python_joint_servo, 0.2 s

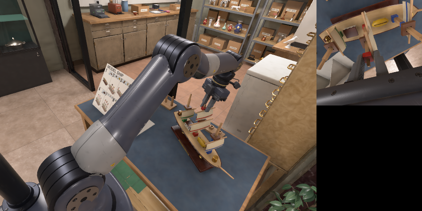R joints 3 59 40 6 93 -163, 638 -12 1044, -20 11 -97, -36 -93 -3, 23. Torso joints 577. Base. Camera 39 -252 1506, 59 52 -62, 70 -71 8
arm.servo_j([0.058, 1.027, 0.706, 0.096, 1.616, -2.838])
arm.gripper.move(0.023)
torso.move(0.577)
base.move(0.000, 0.000, 0.000)

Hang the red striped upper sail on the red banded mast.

arm.servo_j([0.058, 1.031, 0.708, 0.094, 1.611, -2.838])
arm.gripper.move(0.001)
